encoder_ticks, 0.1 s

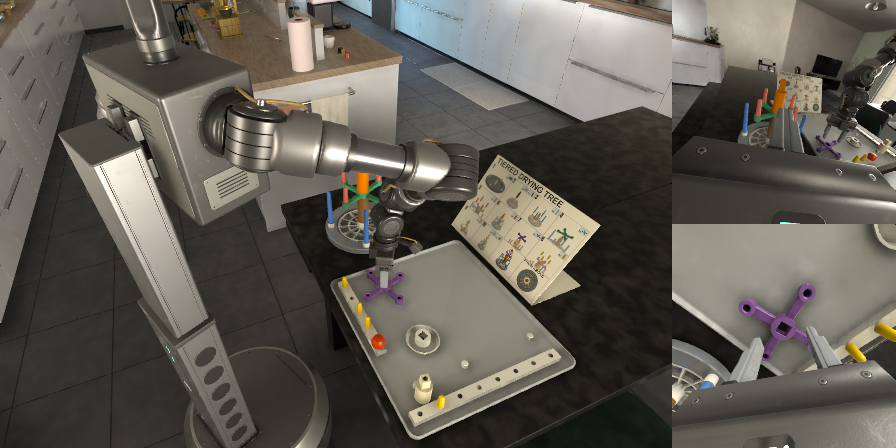R joints 70 39 -124 103 -47 -24 23, 383 -298 863, 0 0 -100, -80 -60 0, 60. L joints -28 24 -17 129 -15 -2 13, 357 113 1089, 74 -67 0, -67 -74 0, 0. Torso joints 935. Base. Camera -272 -827 1753, 52 57 -64, 71 -70 -5
2849,2489,634,3220,1516,1771,2308,60,1734,2325,1855,3517,1880,2029,2199,0,935,0,0,2048

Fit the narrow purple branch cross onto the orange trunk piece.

2809,2473,634,3163,1553,1774,2272,60,1734,2325,1855,3518,1880,2028,2199,0,935,0,0,2048
